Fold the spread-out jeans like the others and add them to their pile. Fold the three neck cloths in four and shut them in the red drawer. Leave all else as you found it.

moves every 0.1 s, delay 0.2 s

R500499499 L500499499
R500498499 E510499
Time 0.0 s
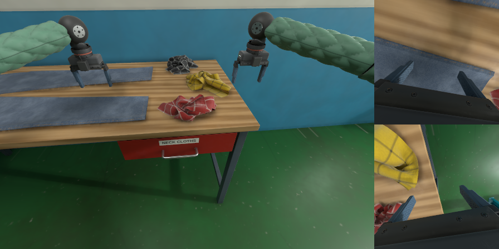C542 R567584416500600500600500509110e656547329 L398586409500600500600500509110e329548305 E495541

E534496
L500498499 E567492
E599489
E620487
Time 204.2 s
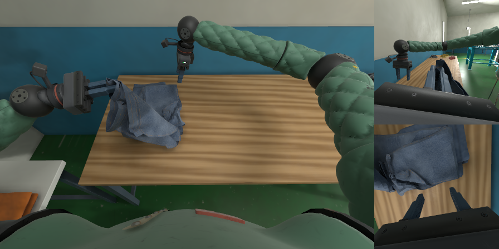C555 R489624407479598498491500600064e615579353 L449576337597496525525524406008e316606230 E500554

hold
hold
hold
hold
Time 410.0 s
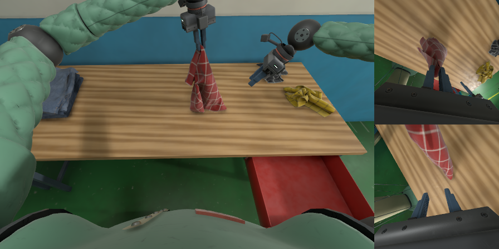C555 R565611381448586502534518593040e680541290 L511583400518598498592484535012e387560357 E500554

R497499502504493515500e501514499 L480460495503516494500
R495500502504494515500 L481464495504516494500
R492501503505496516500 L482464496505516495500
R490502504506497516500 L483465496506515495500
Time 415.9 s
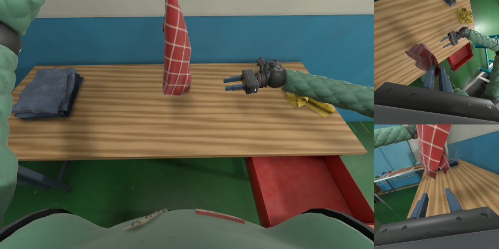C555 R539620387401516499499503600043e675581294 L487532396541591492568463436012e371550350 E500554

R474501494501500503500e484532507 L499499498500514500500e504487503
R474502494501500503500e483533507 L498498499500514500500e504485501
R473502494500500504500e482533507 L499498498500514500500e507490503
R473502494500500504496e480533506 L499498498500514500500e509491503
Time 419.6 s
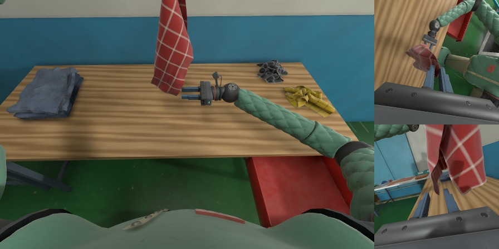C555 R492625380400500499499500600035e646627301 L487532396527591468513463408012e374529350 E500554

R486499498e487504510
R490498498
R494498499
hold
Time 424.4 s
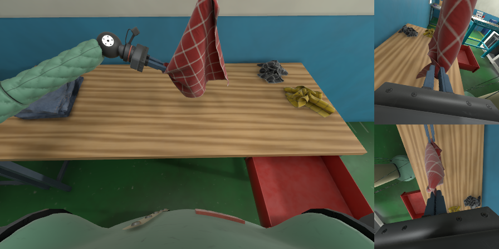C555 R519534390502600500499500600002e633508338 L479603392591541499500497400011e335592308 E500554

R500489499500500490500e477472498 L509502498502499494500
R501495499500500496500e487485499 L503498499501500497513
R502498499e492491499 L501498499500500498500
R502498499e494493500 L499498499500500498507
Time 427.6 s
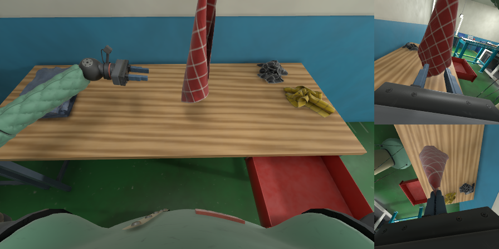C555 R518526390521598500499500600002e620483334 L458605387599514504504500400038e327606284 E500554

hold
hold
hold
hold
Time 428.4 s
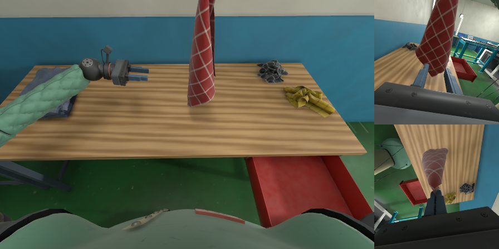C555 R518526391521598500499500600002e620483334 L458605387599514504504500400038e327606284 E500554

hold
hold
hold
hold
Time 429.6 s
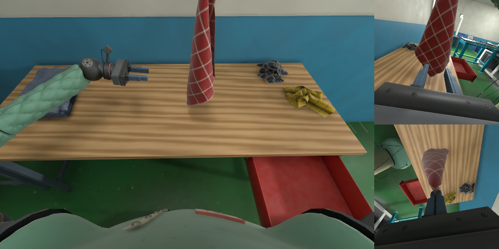C555 R518526391521598500499500600002e620483334 L458605387599514504504500400038e327606284 E500554

hold
hold
hold
hold
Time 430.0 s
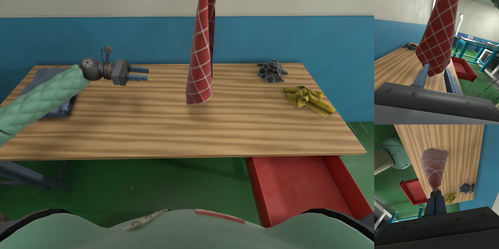C555 R518526391521598500499500600002e620483334 L458605387599514504504500400038e327606284 E500554

hold
hold
hold
hold
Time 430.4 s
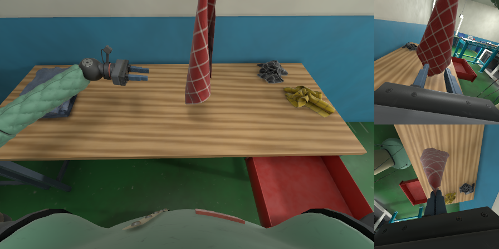C555 R518526391521598500499500600002e620483334 L458605387599514504504500400038e327606284 E500554

hold
hold
hold
hold
hold
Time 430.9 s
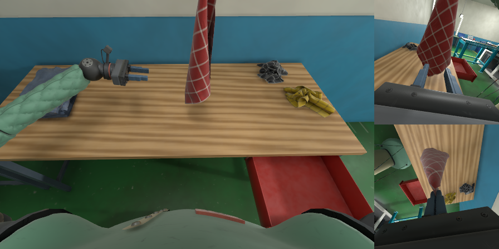C555 R518526391521598500499500600002e620483334 L458605387599514504504500400038e327606284 E500554

hold
hold
hold
hold
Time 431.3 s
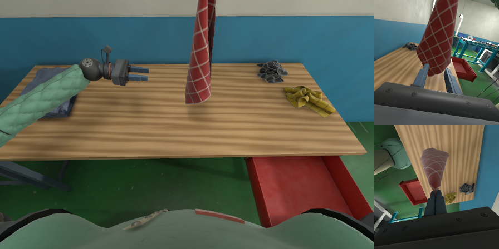C555 R518526391521598500499500600002e620483334 L458605387599514504504500400038e327606284 E500554

hold
hold
hold
hold
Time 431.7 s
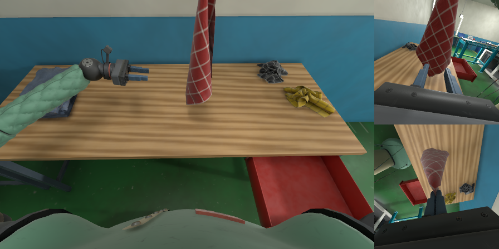C555 R518526391521598500499500600002e620483334 L458605387599514504504500400038e327606284 E500554

hold
hold
hold
hold
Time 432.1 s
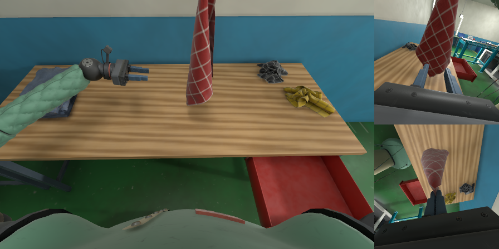C555 R518526391521598500499500600002e620483334 L458605387599514504504500400038e327606284 E500554

hold
hold
hold
hold
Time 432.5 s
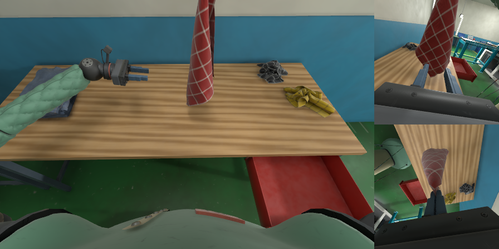C555 R518526391521598500499500600002e620483334 L458605387599514504504500400038e327606284 E500554

hold
hold
hold
R502499499500501500500
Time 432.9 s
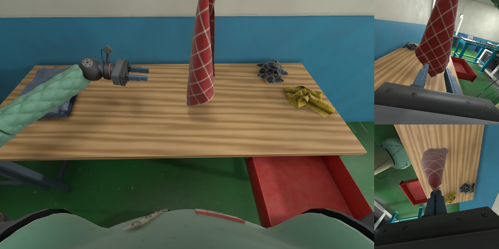C555 R518526391521598500499500600002e620483334 L458605387599514504504500400038e327606284 E500554

R502499499500504500500 L501499497500499500500
R501499498501508501500 L501499494500497500500
R501498498501512501500 L502499491500496499500
R502498498500516501500e494498502 L502499489501495499500
R501498499500517501500 L503499488501495499500
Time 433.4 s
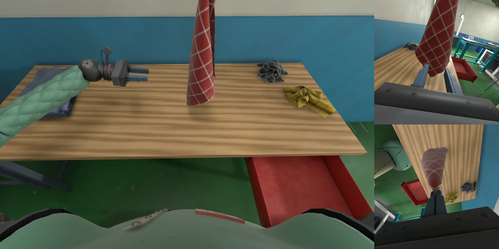C555 R518526391520598499505500600002e620482333 L458606386599514506506500400038e326605283 E500554

R501498499501518501500 L502499488500495499500
R501499499501518502500 L503500489500494499500e496498492
R502499499501518502500 L504500489500494499500
R502498499501517501500 L504499489500495499500
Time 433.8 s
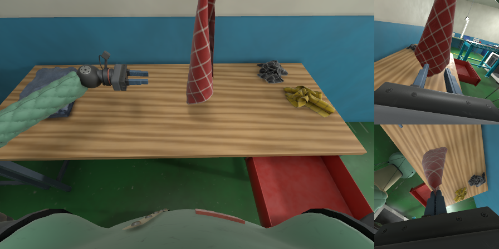C555 R518526391518598495530499595002e619481333 L459606382598512514514500401038e323604278 E500554

R501498498500518501500e495498502 L504500488501495499497
R501498498500518502500 L504500488501495498500
R501499498501517502500 L504499488500494498500
R501499498501517501500 L505500489500494499500
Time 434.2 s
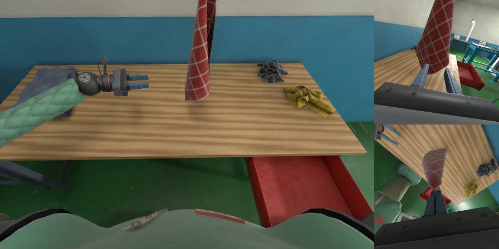C555 R518526391514599491554500584002e620479332 L460606377597510522522500402038e321603272 E500554

R502499498501518501500e495497501 L506500489501494499500
R501499499501518501500 L507500489501494499500
R501498498501518501500 L507499489501494499500
R501498498501517500500 L508499489500494499500
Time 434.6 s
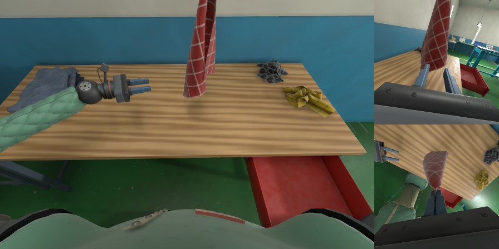C555 R518526391510599489575500566002e621478330 L462607373595508531531500405035e319602268 E500554

R502499499501517501500 L509500488500494499497
R501499499501517501500e496497499 L510500489501494499500
R502499499501518501500 L511500489501494499500
R501498498502518501500 L511499489501494499500
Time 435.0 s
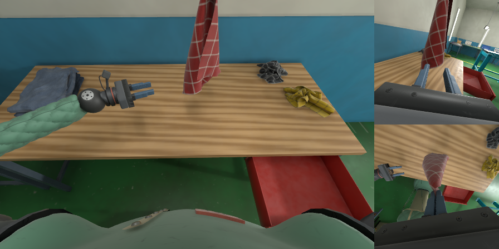C555 R518526391506599488590500544002e622476329 L465607368592506540540500408035e318600266 E500554

R502499498502517500500 L511499489500494499500
R502498499501513500500 L510499491500495499500
R501498499500509501500e495498502 L507499494500497500500
R501499499500505501500 L505499496500499500500
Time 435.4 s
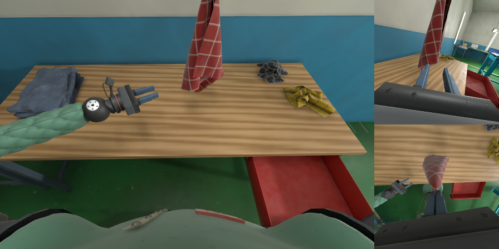C555 R518526391502599490598500519002e622474326 L469607364588504548548500412032e316594269 E500554

hold
hold
hold
hold
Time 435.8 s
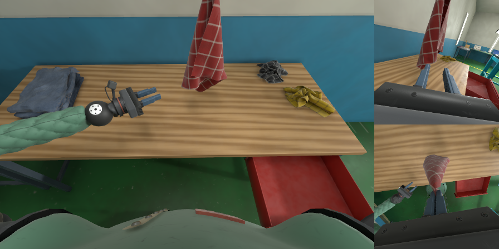C555 R518526391501599489599500510002e622472325 L471608363586504551551500414032e316592271 E500554

hold
R502499499 L502499499
hold
R502499499
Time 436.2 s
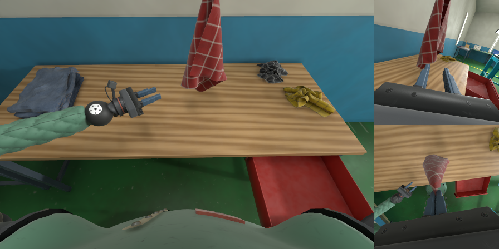C555 R518526391501599489599500510002e623472325 L471608363586504551551500414032e316592271 E500554

hold
hold
hold
hold
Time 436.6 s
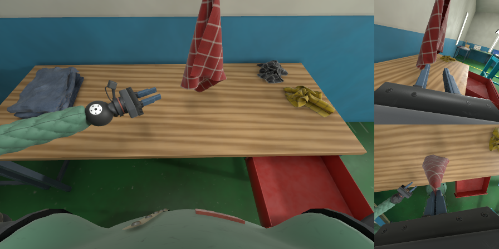C555 R518526391501599489599500510002e623473325 L471608363586504551551500414032e316592271 E500554

hold
R501498499500501500500
hold
hold
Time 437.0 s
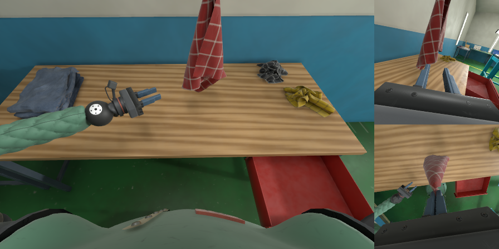C555 R518526391501599489599500510002e623473325 L471608363586504551551500414032e316592271 E500554

hold
hold
hold
hold
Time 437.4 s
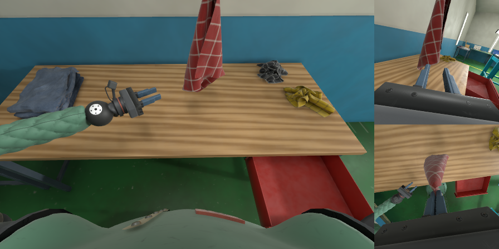C555 R518526391501599489600500510002e622472325 L471608363586504551551500414032e316592271 E500554

hold
hold
hold
hold
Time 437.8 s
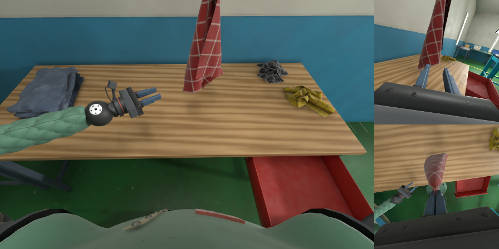C555 R518526391501599489600500510002e622472325 L471608363586504551551500414032e316592271 E500554

hold
hold
hold
hold
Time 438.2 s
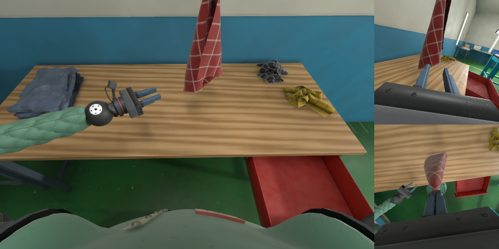C555 R518526391501599489600500510002e622472325 L471608363586504551551500414032e316592271 E500554

hold
hold
hold
hold
hold
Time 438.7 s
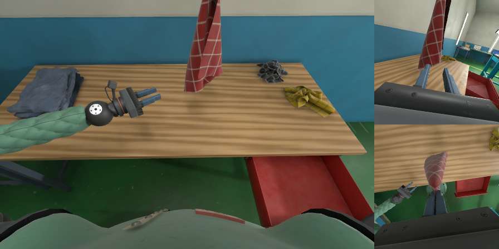C555 R518526391501599489600500510002e622472325 L471608363586504551551500414032e316592271 E500554

hold
hold
hold
hold
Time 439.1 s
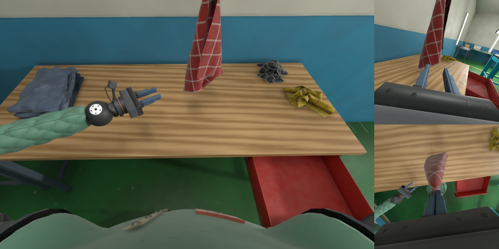C555 R518526391501599489600500510002e622472325 L471608363586504551551500414032e316592271 E500554

hold
hold
hold
hold
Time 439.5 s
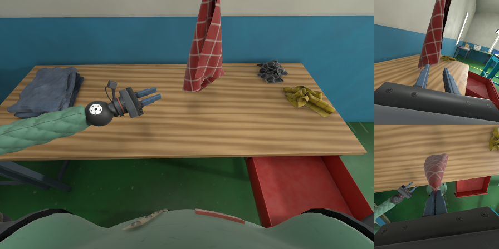C555 R518526391501599489600500510002e622472325 L471608363586504551551500414032e316592271 E500554

hold
hold
hold
hold
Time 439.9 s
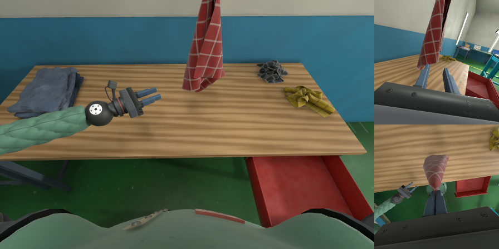C555 R518526391501599489600500510002e622472325 L471608363586504551551500414032e316592271 E500554

hold
hold
hold
hold
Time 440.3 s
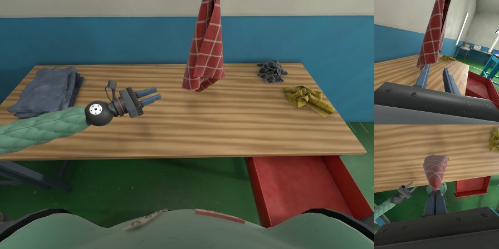C555 R518526391501599489600500510002e622472325 L471608363586504551551500414032e316592271 E500554

L505487502500500500497e501494511
L507476505500500500495
L509470507501501501500
L510471507
L510471507500501500500
